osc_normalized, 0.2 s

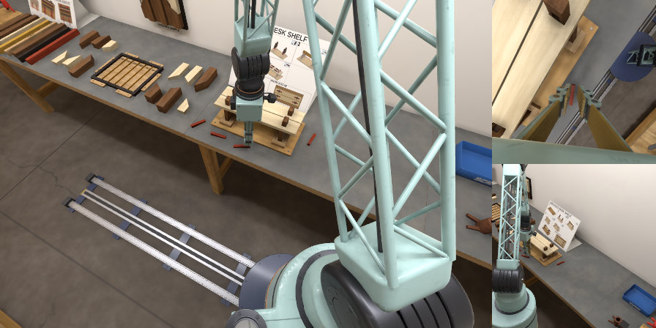R 586 157 65, 0 0 -100, -100 9 0, 20. Base. Camera 48 205 780, 51 -4 -86, -7 -100 0

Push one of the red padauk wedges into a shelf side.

[-0.001, -0.006, -0.019, 0.000, 0.000, 0.000, 0.77, 0.000, 0.000, 0.000]
